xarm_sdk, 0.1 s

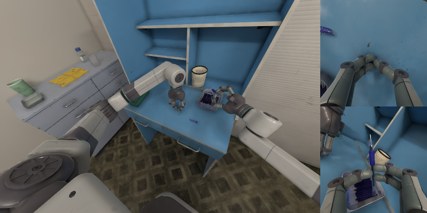R 713 85 121, 57 82 -10, 68 -40 61, 1, tips 0 -11 129, 12 8 130, -12 8 130. L 615 261 18, 0 0 -100, -20 98 0, 0, tips 0 9 146, 12 -8 147, -12 -6 146. Camera 224 49 536, 50 45 -74, 52 -84 -15
right.set_servo_cartesian([713.1, 85.1, 120.8, 99.3, -52.0, 137.7])
right.set_gripper_position(10)
right.move_thumb(0.0, -10.8, 128.8)
right.move_index(11.5, 7.7, 130.2)
right.move_middle(-11.5, 7.8, 130.1)
left.set_servo_cartesian([615.2, 261.0, 17.6, -179.9, 0.0, -168.2])
left.set_gripper_position(0)
left.move_thumb(0.0, 9.0, 145.6)
left.move_index(11.5, -7.6, 147.4)
left.move_middle(-11.5, -6.2, 145.9)

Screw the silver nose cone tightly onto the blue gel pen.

right.set_servo_cartesian([713.3, 85.3, 120.9, 99.4, -52.0, 137.7])
right.set_gripper_position(0)
right.move_thumb(0.0, 4.1, 119.4)
right.move_index(11.5, -4.3, 122.2)
right.move_middle(-11.5, -6.3, 120.9)
left.set_servo_cartesian([615.3, 261.0, 16.9, -179.9, -0.1, -168.2])
left.set_gripper_position(2)
left.move_thumb(0.0, 5.9, 144.5)
left.move_index(11.5, -4.0, 145.7)
left.move_middle(-11.5, -5.5, 145.6)
